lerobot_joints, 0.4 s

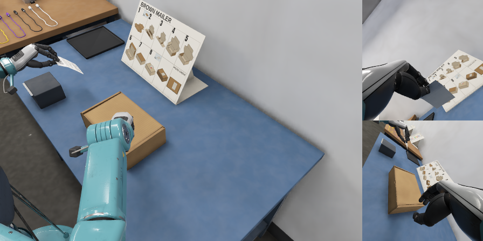R joints 76 71 -84 125 68 -39 12, 441 -204 1007, 14 8 -99, 66 73 15, 32, tips 15 25 123, 21 71 125, 4 73 125. L joints 52 73 -95 128 -55 -67 119, 473 286 1012, 82 -3 -57, -57 2 -82, 0, tips 15 -38 124, 22 -49 125, 4 -51 125. Torso joints 356. Base. Camera 224 -646 1597, 47 49 -73, 72 -69 0
{"right_j1.pos": 76.3, "right_j2.pos": 70.8, "right_j3.pos": -83.6, "right_j4.pos": 125.1, "right_j5.pos": 67.5, "right_j6.pos": -39.1, "right_j7.pos": 11.6, "right_grip.pos": 34, "right_thumb_x.pos": 15.4, "right_thumb_y.pos": 24.7, "right_thumb_z.pos": 123.3, "right_index_x.pos": 20.9, "right_index_y.pos": 70.7, "right_index_z.pos": 124.7, "right_middle_x.pos": 4.2, "right_middle_y.pos": 73.3, "right_middle_z.pos": 124.5, "left_j1.pos": 52.1, "left_j2.pos": 73.2, "left_j3.pos": -94.5, "left_j4.pos": 128.4, "left_j5.pos": -55.4, "left_j6.pos": -67.3, "left_j7.pos": 119.0, "left_grip.pos": 0, "left_thumb_x.pos": 15.4, "left_thumb_y.pos": -38.2, "left_thumb_z.pos": 124.1, "left_index_x.pos": 21.7, "left_index_y.pos": -49.0, "left_index_z.pos": 125.1, "left_middle_x.pos": 3.8, "left_middle_y.pos": -51.3, "left_middle_z.pos": 125.3, "t1.pos": 356.2, "forward.pos": 0.0, "left.pos": 0.0, "turn_left.pos": 0.0}

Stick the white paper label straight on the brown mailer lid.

{"right_j1.pos": 78.3, "right_j2.pos": 58.6, "right_j3.pos": -85.5, "right_j4.pos": 109.5, "right_j5.pos": 82.2, "right_j6.pos": -39.4, "right_j7.pos": -14.8, "right_grip.pos": 38, "right_thumb_x.pos": 15.4, "right_thumb_y.pos": 20.7, "right_thumb_z.pos": 124.3, "right_index_x.pos": 20.9, "right_index_y.pos": 72.7, "right_index_z.pos": 125.7, "right_middle_x.pos": 4.2, "right_middle_y.pos": 72.3, "right_middle_z.pos": 125.5, "left_j1.pos": 52.7, "left_j2.pos": 52.2, "left_j3.pos": -95.0, "left_j4.pos": 126.6, "left_j5.pos": -49.3, "left_j6.pos": -80.9, "left_j7.pos": 104.0, "left_grip.pos": 0, "left_thumb_x.pos": 17.1, "left_thumb_y.pos": -45.2, "left_thumb_z.pos": 122.1, "left_index_x.pos": 20.9, "left_index_y.pos": -44.1, "left_index_z.pos": 123.2, "left_middle_x.pos": 3.9, "left_middle_y.pos": -49.4, "left_middle_z.pos": 124.5, "t1.pos": 356.8, "forward.pos": -0.1, "left.pos": 0.0, "turn_left.pos": 0.0}
